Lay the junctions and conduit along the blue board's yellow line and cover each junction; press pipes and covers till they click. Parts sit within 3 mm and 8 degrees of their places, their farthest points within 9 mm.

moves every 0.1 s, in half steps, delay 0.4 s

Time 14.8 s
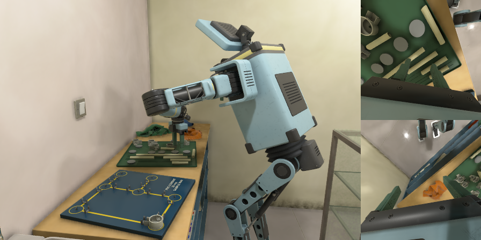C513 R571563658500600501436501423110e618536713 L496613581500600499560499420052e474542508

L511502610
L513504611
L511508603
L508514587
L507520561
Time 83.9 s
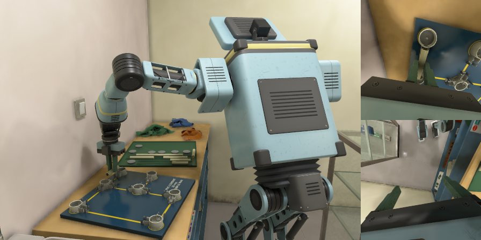C513 R615563596501600500403501476110e686536613 L425617511500600500594500467015e458510464

L503520495
L501524498
L500524500
L500524500
L500526500
L500526500
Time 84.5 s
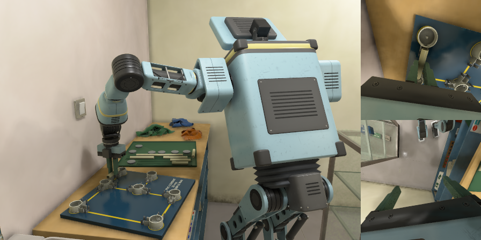C513 R615563596501600500403501476110e686536613 L426620510500600500595500469015e457510465

L500526500
L500534500
L500534500
L500524500
L500508500
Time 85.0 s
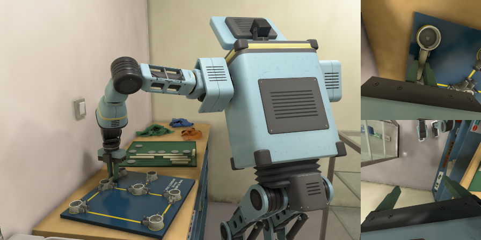C513 R616563596500600500403500476110e686536613 L426625510500600500595500470015e455512467

L500494500
L500490500
L500486500e506498490
hold
hold
